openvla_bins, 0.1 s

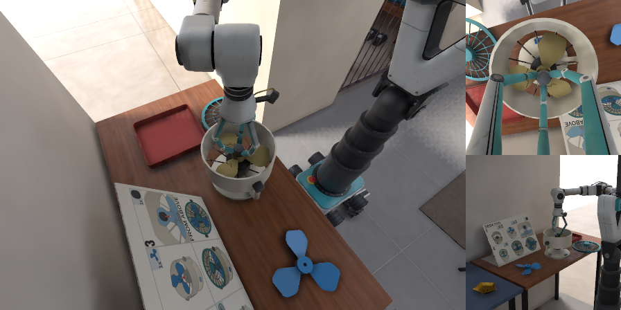R 14 -18 603, 1 54 84, -25 82 -52, 25, tips 0 -19 199, 18 9 199, -15 9 198. Camera 1414, -2 -54 -84

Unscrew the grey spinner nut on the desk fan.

129 128 128 128 130 131 15 127 124 130 135 133 131 123 128 130
